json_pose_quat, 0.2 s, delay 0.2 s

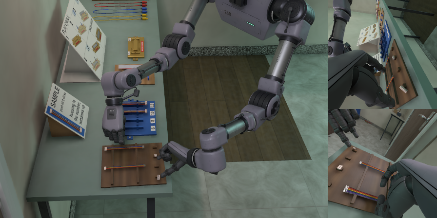R 670 1 57, -11 8 -99, 71 70 -2, 8, tips 15 30 108, 22 63 110, 5 44 74, -11 40 66, -27 37 59. L 643 201 65, 62 -42 -67, 41 89 -18, 40, tips 15 -11 127, 24 -88 129, 5 -43 75, -11 -40 66, -27 -38 60. Base. Camera 1302 1004 1146, -50 -60 -62, -77 63 1
{"right": {"position": [0.670, 0.001, 0.057], "rotation": [0.066, -0.385, -0.921, -0.017], "gripper": 0.008, "thumb": [0.015, 0.030, 0.108], "index": [0.022, 0.063, 0.110], "middle": [0.005, 0.044, 0.074], "ring": [-0.011, 0.040, 0.066], "little": [-0.027, 0.037, 0.059]}, "left": {"position": [0.643, 0.201, 0.065], "rotation": [0.372, 0.161, 0.899, -0.167], "gripper": 0.040, "thumb": [0.015, -0.011, 0.127], "index": [0.024, -0.088, 0.129], "middle": [0.005, -0.043, 0.075], "ring": [-0.011, -0.040, 0.066], "little": [-0.027, -0.038, 0.060]}, "base": [0.000, 0.000, 0.000]}

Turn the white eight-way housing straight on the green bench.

{"right": {"gripper": 0.007, "thumb": [0.015, 0.031, 0.108], "index": [0.022, 0.062, 0.110]}, "left": {"gripper": 0.071, "thumb": [0.015, 0.012, 0.124], "index": [0.026, -0.105, 0.125], "ring": [-0.011, -0.039, 0.066], "little": [-0.027, -0.038, 0.059]}}
